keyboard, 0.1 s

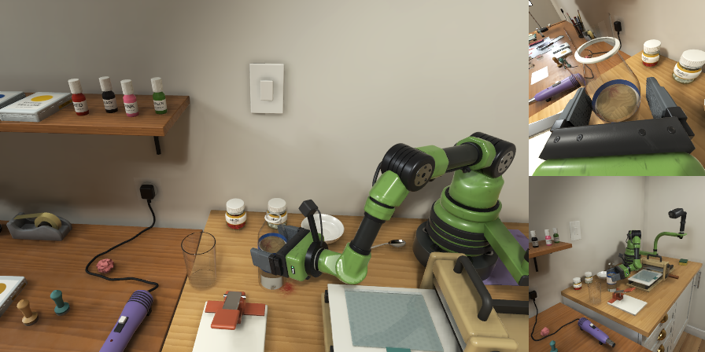R 12 503 567, -78 21 59, 60 0 80, 84. Camera 1411, 0 51 86, 100 0 0

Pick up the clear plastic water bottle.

-
